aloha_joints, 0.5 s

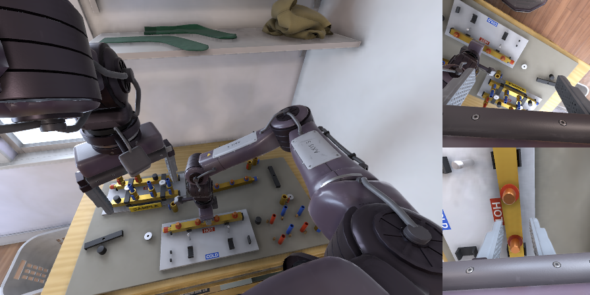R joints 82 38 -116 94 -62 -9 79, 445 -209 73, -2 -6 -100, 92 -40 1, 35. L joints 160 2 -123 106 -36 59 -157, 373 -43 478, 0 0 -100, 0 100 0, 110. Torso joints 856. Base. Camera 125 -49 764, 61 -43 -67, -57 -82 0
[2.797, 0.034, -2.148, 1.849, -0.636, 1.036, -2.745, 1.00, 1.439, 0.669, -2.033, 1.632, -1.089, -0.157, 1.374, 0.32, 0.856, 0.000, 0.000, 0.000]

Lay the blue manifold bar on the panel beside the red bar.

[2.795, 0.035, -2.150, 1.850, -0.635, 1.034, -2.746, 1.00, 1.526, 0.789, -2.045, 1.411, -1.082, 0.027, 0.994, 0.36, 0.856, 0.000, 0.000, 0.000]
